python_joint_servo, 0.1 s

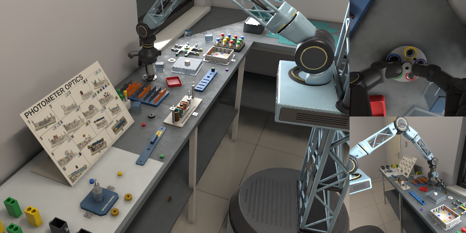R joints 8 52 -11 87 5 36 44, 808 -230 15, 7 -12 -99, 46 -88 14, 14, tips 0 -21 158, 30 114 166, 0 16 160, -30 115 165. Torso joints 493. Base. Camera 255 1297 888, 22 -79 -58, -97 -25 -1
arm.servo_j([0.138, 0.915, -0.191, 1.518, 0.093, 0.622, 0.766])
arm.gripper.move(0.014)
arm.move_thumb(0.000, -0.021, 0.158)
arm.move_index(0.030, 0.114, 0.166)
arm.move_middle(0.000, 0.016, 0.160)
arm.move_ring(-0.030, 0.115, 0.165)
torso.move(0.493)
base.move(0.000, 0.000, 0.000)

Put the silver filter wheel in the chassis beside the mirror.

arm.gripper.move(0.000)
arm.move_thumb(0.000, -0.012, 0.154)
arm.move_index(0.030, 0.105, 0.171)
arm.move_middle(0.000, 0.002, 0.153)
arm.move_ring(-0.030, 0.107, 0.171)
base.move(0.000, 0.000, -0.001)
